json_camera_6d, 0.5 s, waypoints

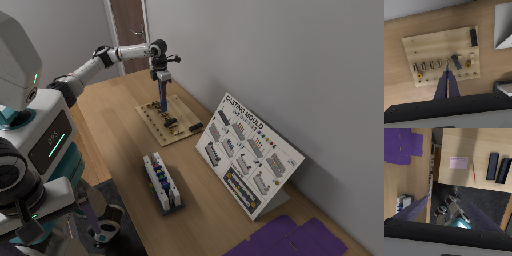R -270 242 493, 0 75 67, -85 35 -39, 128. L -142 -143 1168, 0 75 67, 50 58 -65, 5. Base. Camera 822, 0 -75 -67
{"right": {"position": [-0.270, 0.242, 0.493], "rotation": [0.523, 0.569, -0.635, -0.852, 0.345, -0.393], "gripper": 0.128}, "left": {"position": [-0.142, -0.143, 1.168], "rotation": [0.866, -0.332, 0.373, 0.499, 0.577, -0.646], "gripper": 0.005}, "base": [0.000, 0.000, 0.000]}

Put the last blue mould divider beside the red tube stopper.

{"right": {"position": [-0.270, 0.241, 0.492], "rotation": [0.524, 0.568, -0.635, -0.852, 0.345, -0.394], "gripper": 0.128}, "left": {"position": [-0.116, -0.048, 1.007], "rotation": [0.882, -0.311, 0.355, 0.472, 0.586, -0.659], "gripper": 0.000}, "base": [0.000, 0.000, 0.000]}
